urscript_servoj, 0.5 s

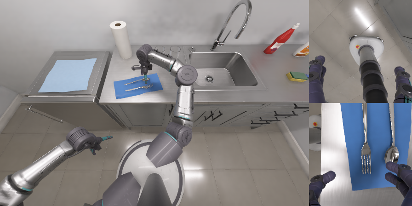R joints 132 54 55 77 -64 -91 48, 374 -311 109, 5 8 -100, 86 -51 0, 60, tips 0 -36 91, 8 35 91, -8 35 91. L joints 126 34 69 125 115 74 -8, 250 89 53, 0 0 -100, 0 -100 0, 83, tips 0 50 96, 8 -49 97, -8 -49 97. Torso joints 283. Camera 26 -46 594, 33 -34 -88, -71 -70 0
servoj([2.2964, 0.9391, 0.9573, 1.3398, -1.1150, -1.5961, 0.8340]) # right
rq_move(71) # right
set_thumb([0.000, -0.036, 0.091]) # right
set_index([0.008, 0.035, 0.091]) # right
set_middle([-0.008, 0.035, 0.091]) # right
servoj([2.2066, 0.6007, 1.1991, 2.1902, 2.0101, 1.2998, -0.1400]) # left
rq_move(0) # left
set_thumb([0.000, 0.050, 0.096]) # left
set_index([0.008, -0.049, 0.097]) # left
set_middle([-0.008, -0.049, 0.097]) # left
set_torso([0.283])

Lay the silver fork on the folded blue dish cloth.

servoj([2.3664, 0.8636, 1.0026, 1.2967, -1.1241, -1.7773, 0.8730]) # right
rq_move(0) # right
set_thumb([0.000, -0.049, 0.096]) # right
set_index([0.008, 0.048, 0.097]) # right
set_middle([-0.008, 0.050, 0.097]) # right
servoj([2.2050, 0.6013, 1.1973, 2.1923, 2.0070, 1.2975, -0.1387]) # left
set_torso([0.284])
